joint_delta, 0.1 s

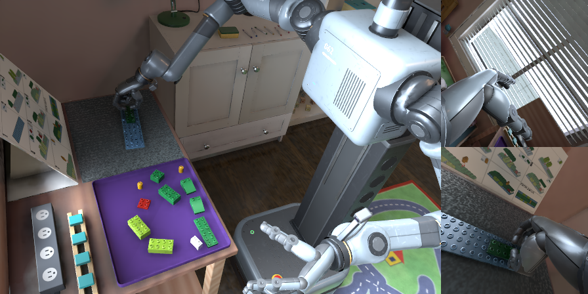R joints 43 82 -85 89 31 -24 85, 586 -484 34, 2 1 -100, 95 -32 2, 2, tips 17 33 108, 25 59 109, 6 44 75, -13 40 67. L joints -31 32 1 130 -24 -11 149, 498 321 296, 78 -62 2, -62 -78 8, 96, tips 17 13 122, 29 -106 123, 6 -107 125, -18 -107 121. Torso joints 646. Base. Camera 732 543 849, -34 -63 -70, -92 38 10

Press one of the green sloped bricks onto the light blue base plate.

R500500500500499500501529t499476515i503529516m500500500r500500499 L500500500500500501500500 B500500500
